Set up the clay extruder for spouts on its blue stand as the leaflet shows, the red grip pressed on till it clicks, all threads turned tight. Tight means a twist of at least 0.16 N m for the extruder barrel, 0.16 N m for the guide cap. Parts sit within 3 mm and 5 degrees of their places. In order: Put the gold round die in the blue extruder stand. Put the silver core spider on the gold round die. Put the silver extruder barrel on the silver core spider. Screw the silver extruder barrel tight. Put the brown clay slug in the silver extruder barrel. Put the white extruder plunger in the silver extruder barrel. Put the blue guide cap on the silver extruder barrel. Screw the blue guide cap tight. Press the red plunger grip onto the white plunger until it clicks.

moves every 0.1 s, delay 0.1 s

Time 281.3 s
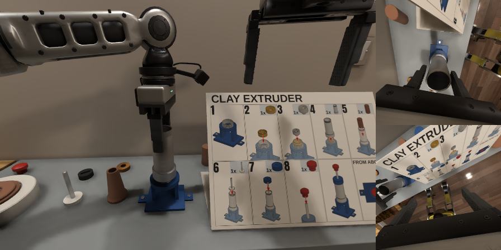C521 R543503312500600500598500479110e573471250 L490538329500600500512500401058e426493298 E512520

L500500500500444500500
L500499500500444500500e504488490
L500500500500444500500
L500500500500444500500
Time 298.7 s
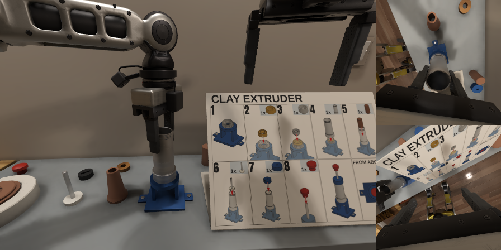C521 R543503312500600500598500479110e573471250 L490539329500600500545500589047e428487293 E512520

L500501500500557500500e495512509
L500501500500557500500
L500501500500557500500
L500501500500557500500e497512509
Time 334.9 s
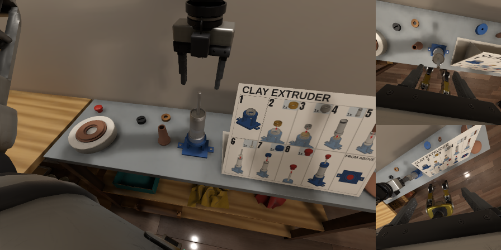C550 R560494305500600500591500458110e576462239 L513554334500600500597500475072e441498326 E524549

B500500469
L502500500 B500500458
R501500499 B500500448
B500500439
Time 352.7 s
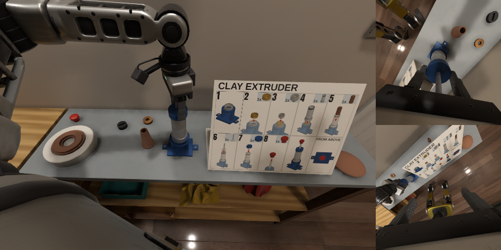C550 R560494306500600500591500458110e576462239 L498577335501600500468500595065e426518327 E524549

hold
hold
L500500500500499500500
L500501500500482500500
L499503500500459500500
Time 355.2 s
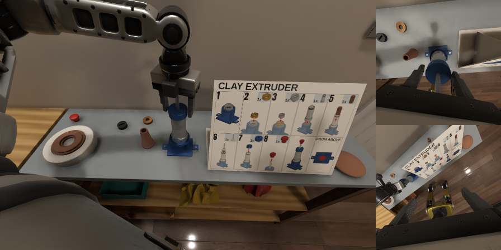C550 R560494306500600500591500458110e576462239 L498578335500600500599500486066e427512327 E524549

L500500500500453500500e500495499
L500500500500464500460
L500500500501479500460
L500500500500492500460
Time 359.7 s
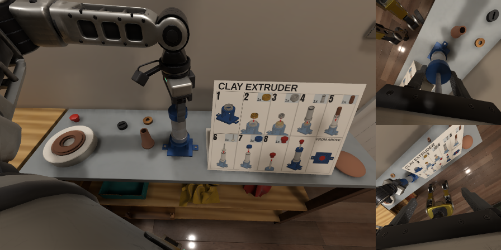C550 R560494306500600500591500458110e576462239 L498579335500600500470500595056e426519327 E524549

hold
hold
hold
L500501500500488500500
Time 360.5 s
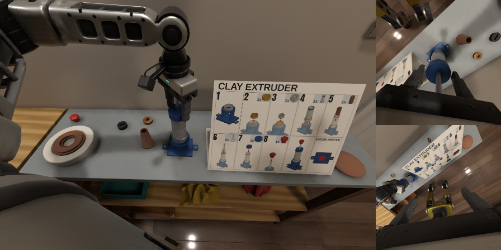C550 R560494306500600500591500458110e576462239 L498578335500600500425500567066e426518327 E524549

L500501500500446500500e499496499
L500500500500446500500
L500499499500446500500
L500500500500446500500
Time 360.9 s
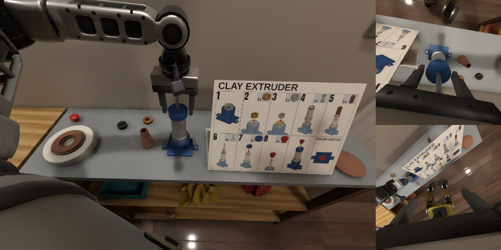C550 R560494305500600500591500458110e576462239 L498577335500600500400500491066e426516327 E524549

L500501500500446500500e499495499
L500500500500446500500
L500499500501446500500
L500500500500446500500
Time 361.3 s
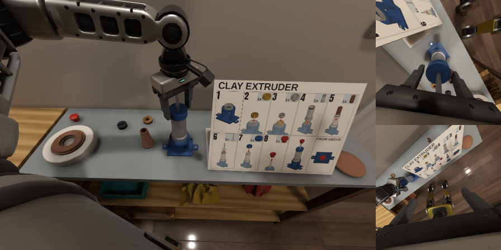C550 R560494306500600500591500458110e576462239 L498577335500600500438500422066e426515327 E524549

L500500500500446500500e501497500
L500500500500446500500
L500500500500446500500
L500501500500446500500e499495499
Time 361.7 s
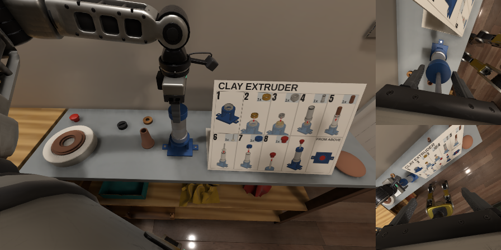C550 R560494306500600500591500458110e576462239 L498578335500600500514500401066e426515327 E524549

L500500500500446500500
L500499500500446500500
L499500500500446500500
L500500500501446500500e500495499
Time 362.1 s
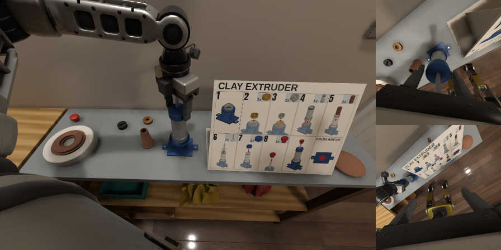C550 R560494306500600500591500458110e576462239 L498578335500600500582500443066e426513327 E524549

L500500500501446500500
L500500500500452499500
L500500500500461499500e500496499
L500500500500475500460
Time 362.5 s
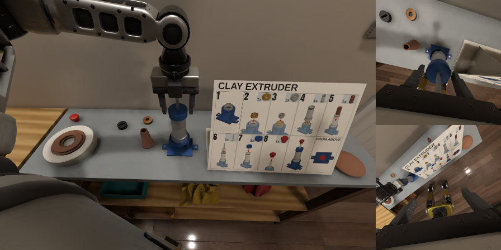C550 R560494306500600500591500458110e576462239 L497578335500600500599500514066e426511326 E524549

L500500500500489500460
L500500500500497500460
L500500500500500500490
L500500500500501500490
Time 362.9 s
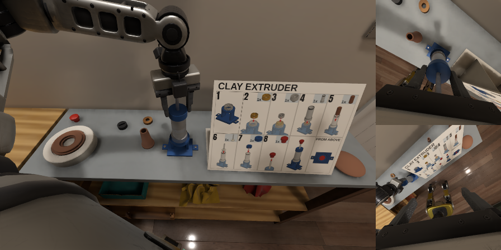C550 R560494306500600500591500458110e576462239 L498578335500600500595500530056e427511326 E524549

L500500500500501500490
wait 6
L500501500
hold
hold
L500502500500522500500
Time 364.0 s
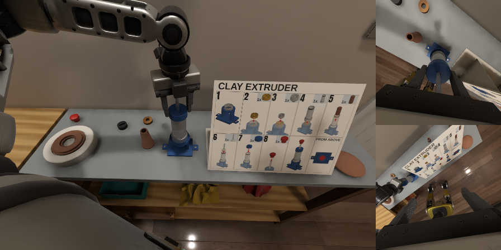C550 R560494306500600500591500458110e576462239 L498578335500600500596500529056e427511326 E524549

L500503500500545500500
L500503500500554500500e501505501
L500503500500554500500
L500503500500554501500
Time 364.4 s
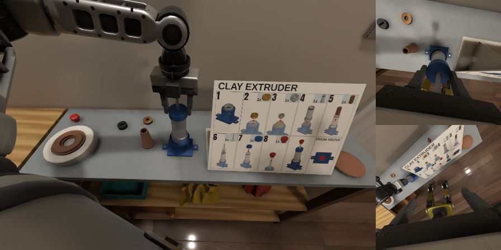C550 R560494306500600500591500458110e576462239 L498578335500600500595500467056e426513327 E524549

L500503500500555501500e501502501
L500503500500555501500
L500503500500555501500
L500503500500555501500e501503501
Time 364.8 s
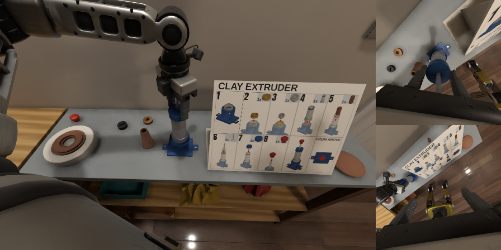C550 R560494306500600500591500458110e576462239 L498578335500600500541500409056e426515327 E524549

L500503500500555501500
L500503500500555501500
L500503500500555500500e499502500
L500503500500554500500
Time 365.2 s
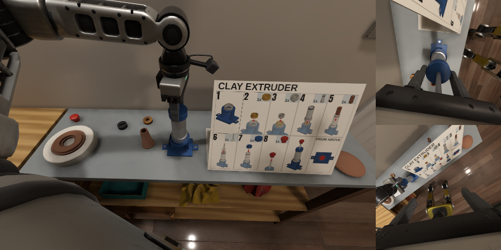C550 R560494306500600500591500458110e576462239 L498578335500600500462500407056e426515327 E524549

L500503500500554500500
L500503500500555500500
L500503500500555501500e501502501
L500503500500555501500
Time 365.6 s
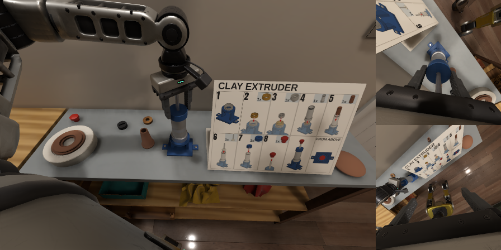C550 R560494306500600500591500458110e576462239 L498578335500600500407500464056e426517327 E524549

L500503500500555501500
L500503500499555501500e502502501
L500503500500555501500
L500503500500555501500
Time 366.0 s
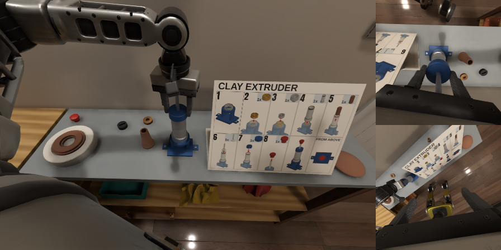C550 R560494306500600500591500458110e576462239 L498578335500600500410500543056e426518327 E524549

L500503500500553501500e502502501
L500503500500544501500
L500503500500533501500
L500503500500519500500
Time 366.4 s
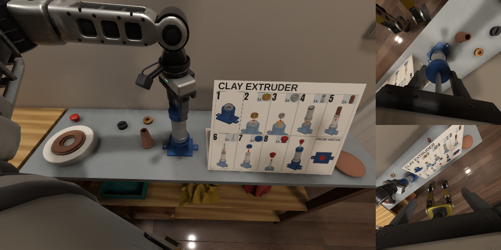C550 R560494305500600500591500458110e576462239 L498578335500600500459500591056e426519328 E524549

hold
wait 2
L500500500
hold
hold
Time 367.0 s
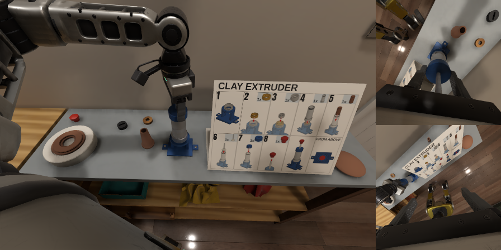C550 R560494306500600500591500458110e576462239 L498578335500600500469500595056e426519327 E524549

hold
L500500500500500500510
hold
hold
hold
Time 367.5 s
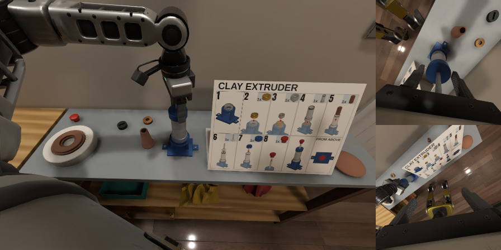C550 R560494306500600500591500458110e576462239 L498578335500600500469500595066e426519327 E524549

L500501500500492500500
L500502500500471500500
L500502500500453500500
L500501500501446500500e502497500
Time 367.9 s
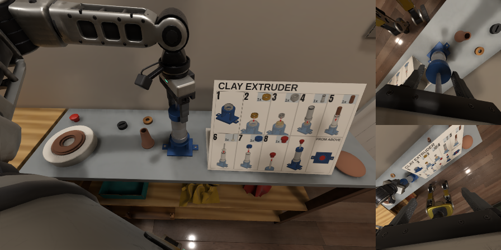C550 R560494306500600500591500458110e576462239 L498579335500600500435500576066e426519327 E524549

L500500500500445500500
L500500500500445500500
L500501500500445500500e502496500
L500500500500445500500
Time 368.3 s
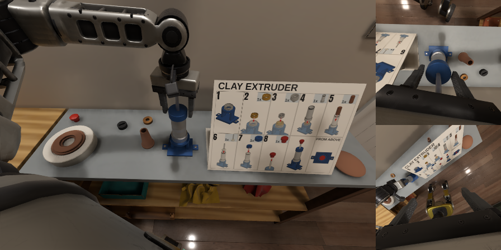C550 R560494306500600500591500458110e576462239 L497579335500600500400500504066e426518327 E524549

L500499500500445500500
L500500500500445500500
L500501500500446500500e502497500
L500500500500446500500
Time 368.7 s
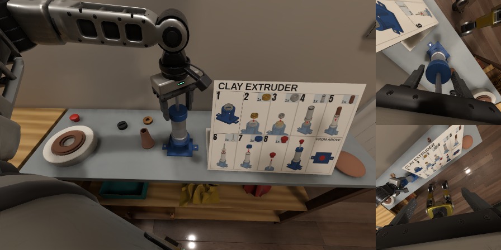C550 R560494306500600500591500458110e576462239 L497579335500600500430500429066e426517327 E524549

L500499500500445500500
L500500500500445500500e500495499
L500501500500445500500
L500500500500445500500
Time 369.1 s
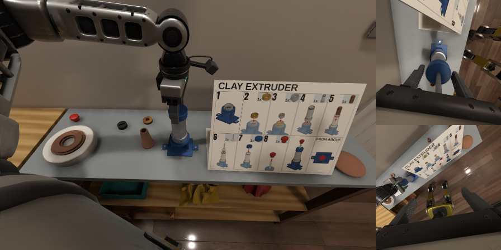C550 R560494306500600500591500458110e576462239 L498579335500600500505500400066e426515327 E524549

L500500500500445500500
L500500500500445500500e502496500
L500500500500445500500
L500500500500445500500
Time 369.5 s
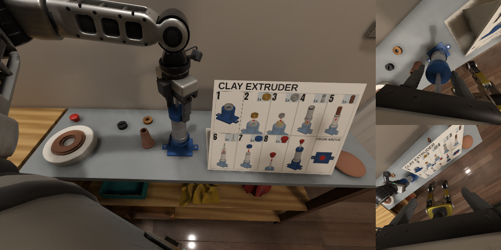C550 R560494306500600500591500458110e576462239 L498579335500600500577500436066e426515327 E524549

L500500500500449500500e500496499
L500500500501459500500
L500500500501472500460
L500500500500486500460
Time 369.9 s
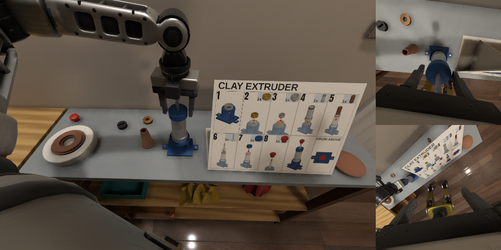C550 R560494306500600500591500458110e576462239 L498579335500600501600500492061e427513327 E524549

L500500500500496500460
L500500500500500500490
L500500500500500500490
L500500500500500500490
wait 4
L500499500500523500500
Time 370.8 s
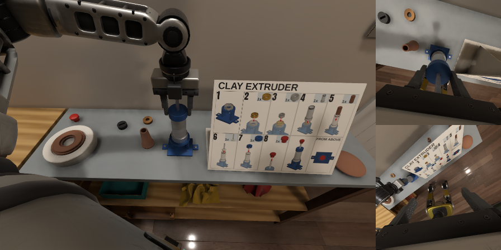C550 R560494306500600500591500458110e576462239 L498579335500600501600500496056e427513327 E524549

L500499500499547500500e499501500
L500499500499555500500
L500499500500555500500
L500499500500556500500e499501500
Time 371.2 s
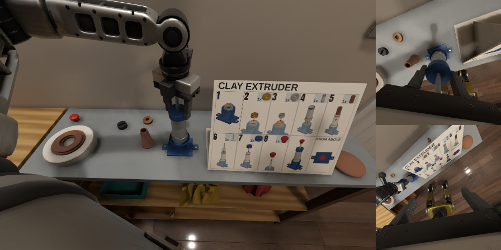C550 R560494306500600500591500458110e576462239 L497579335500600500570500429056e426515327 E524549

L500499500499556500500
L500499500500556500500
L500499500500555500500
L500499500499555500500e500501500
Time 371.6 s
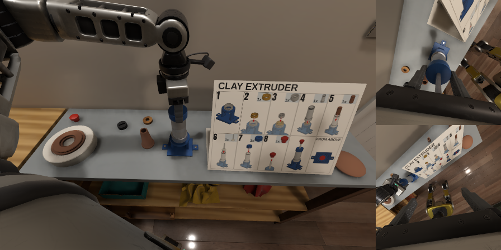C550 R560494306500600500591500458110e576462239 L497579335500600501494501400056e426516327 E524549

L500499500499556500500
L500499500500556501500
L500499500500556501500e502501501
L500499500499556501500
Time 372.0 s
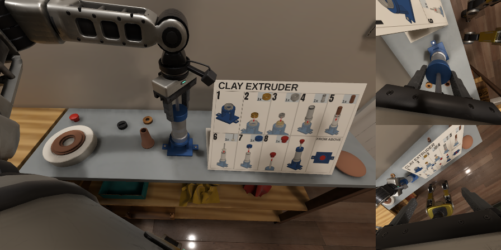C550 R560494306500600500591500458110e576462239 L498579335500600501421501438056e426517327 E524549

L500499500499555501500
L500499500500555501500e500500500
L500499500500554501500
L500499500500545501500
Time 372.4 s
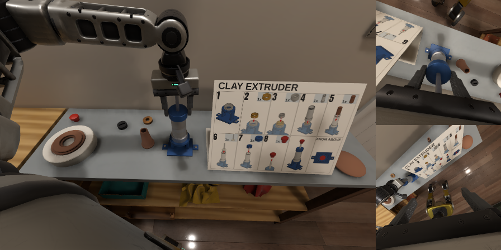C550 R560494306500600500591500458110e576462239 L498579335501600500401501516056e426518327 E524549

L500499500500535501500
L500499500500526501500
L500499500500520501500
L500499500500518501500
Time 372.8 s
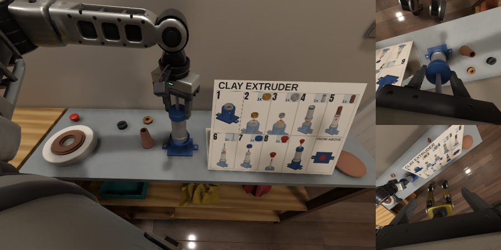C550 R560494306500600500591500458110e576462239 L498579335501600500416501554056e426519327 E524549

L500499500501517501500e500495500
L500499500501513501500
L500499500501509501500
L500499500501508501500
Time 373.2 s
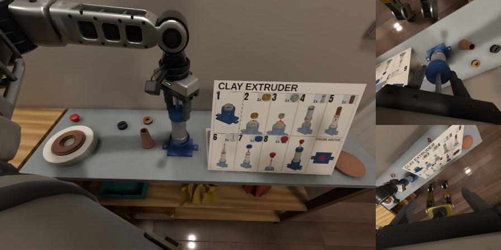C550 R560494306500600500591500458110e576462239 L498579335500600500427500568056e426519327 E524549

L500500500500499500500
hold
hold
hold
